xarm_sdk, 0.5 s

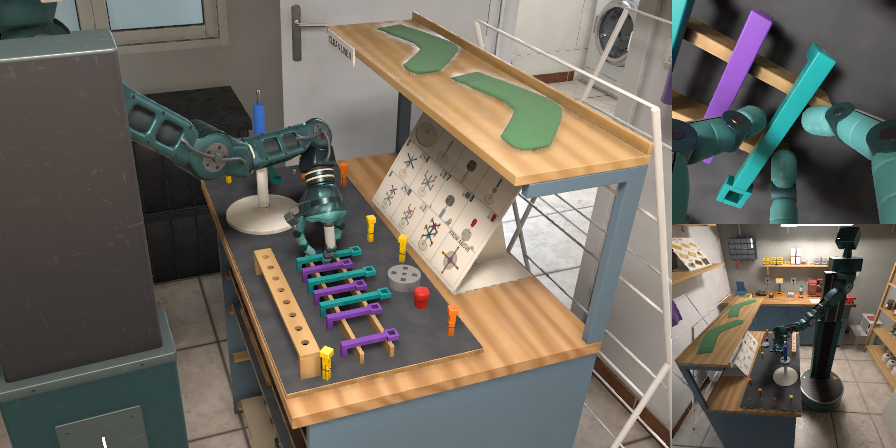R 205 -475 49, 1 0 -100, 100 -4 1, 29, tips 0 -23 153, 20 11 153, -19 11 153. Base. Camera -940 -52 834, 80 -32 -51, -36 -93 1
arm.set_servo_cartesian([205.4, -474.6, 49.2, 179.6, 0.1, 87.5])
arm.set_gripper_position(166)
arm.move_thumb(0.0, -22.9, 152.7)
arm.move_index(19.8, 11.4, 152.5)
arm.move_middle(-19.4, 11.2, 152.6)
base.move(0.0, 0.0, 0.0)

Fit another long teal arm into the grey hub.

arm.set_servo_cartesian([205.4, -474.7, 49.1, 179.6, 0.1, 87.5])
arm.set_gripper_position(82)
arm.move_thumb(0.0, -14.2, 152.7)
arm.move_index(13.0, 7.4, 152.6)
arm.move_middle(-12.3, 7.0, 152.8)
base.move(0.1, 0.0, 0.0)
